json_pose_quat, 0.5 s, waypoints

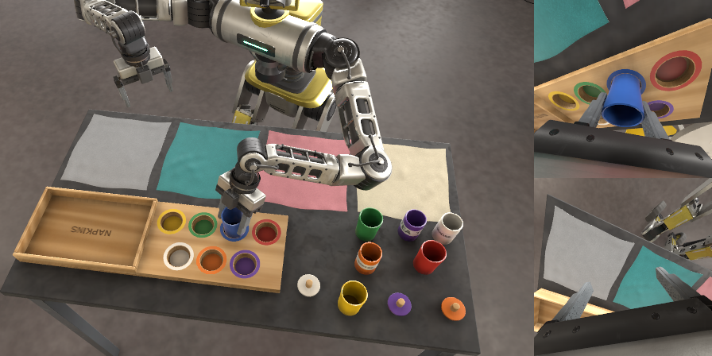R 341 -200 172, 0 0 -100, -87 50 0, 110. L 506 170 66, 36 -8 -93, 19 98 -1, 56. Base. Camera 902 507 1003, -49 -29 -82, -51 86 0
{"right": {"position": [0.341, -0.200, 0.172], "rotation": [0.002, -0.501, 0.865, -0.001], "gripper": 0.110}, "left": {"position": [0.506, 0.170, 0.066], "rotation": [0.188, 0.095, 0.977, -0.023], "gripper": 0.056}, "base": [0.000, 0.000, 0.000]}

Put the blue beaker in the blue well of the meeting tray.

{"left": {"position": [0.506, 0.169, 0.063], "rotation": [0.189, 0.095, 0.977, -0.023], "gripper": 0.074}}
